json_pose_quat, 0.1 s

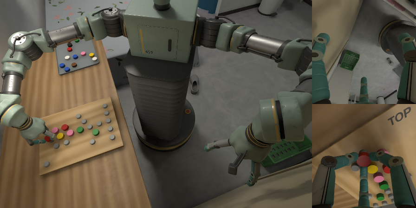R 531 -439 833, 0 0 -100, -90 45 0, 26, tips 0 -21 146, 18 10 146, -18 10 146. L 496 329 1042, 0 0 -100, 0 -100 0, 142, tips 0 82 147, 71 -41 147, -71 -41 147. Base. Camera 687 148 1574, -50 -15 -85, -23 97 -4
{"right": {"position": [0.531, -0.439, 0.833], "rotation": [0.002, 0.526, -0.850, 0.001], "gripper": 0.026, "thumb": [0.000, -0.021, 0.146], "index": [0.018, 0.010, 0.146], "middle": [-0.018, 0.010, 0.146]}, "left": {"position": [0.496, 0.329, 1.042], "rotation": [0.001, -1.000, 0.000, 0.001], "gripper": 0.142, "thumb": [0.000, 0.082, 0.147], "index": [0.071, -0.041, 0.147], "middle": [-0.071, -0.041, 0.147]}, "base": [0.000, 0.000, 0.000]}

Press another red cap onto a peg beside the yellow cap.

{"right": {"position": [0.531, -0.440, 0.819], "rotation": [0.001, 0.527, -0.850, 0.001], "gripper": 0.011, "thumb": [0.000, -0.012, 0.142], "index": [0.006, 0.002, 0.140], "middle": [-0.007, 0.004, 0.140]}, "left": {"position": [0.495, 0.329, 1.042], "rotation": [0.000, -1.000, -0.001, 0.000]}}
